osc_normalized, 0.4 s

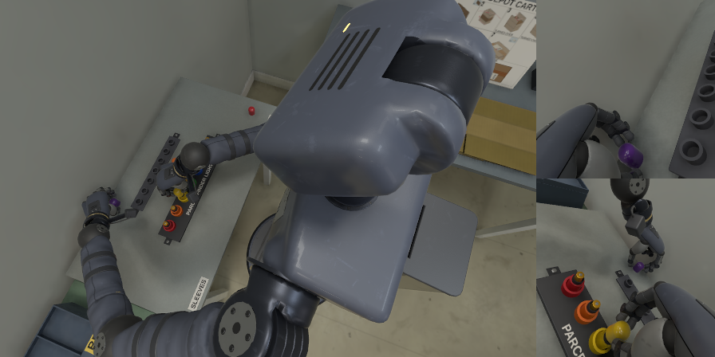R 466 46 946, 0 0 -100, 82 57 0, 18, tips 16 32 123, 24 66 125, 6 64 124, -9 41 57, -21 40 53. L 668 169 882, 21 -15 -97, -79 56 -26, 36, tips 15 -21 124, 24 -72 125, 6 -72 125, -10 -40 66, -22 -39 60. Base. Camera 96 153 1777, 14 -31 -94, -90 -44 0

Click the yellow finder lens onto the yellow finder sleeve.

[0.001, 0.002, -0.086, 0.000, 0.000, 0.000, 0.95, 0.000, 0.000, 0.000, 0.000, 0.000, 0.000, 0.000, 0.000, 0.000, -0.006, 0.004, -0.002, -0.002, 0.006, -0.005, 0.000, 0.000, 0.000, 0.000, 0.000, 0.000, 0.21, 0.000, 0.000, 0.000, 0.000, 0.000, 0.000, 0.000, 0.000, 0.000, 0.000, 0.000, 0.000, 0.000, 0.000, 0.000, 0.000, 0.000, 0.000]
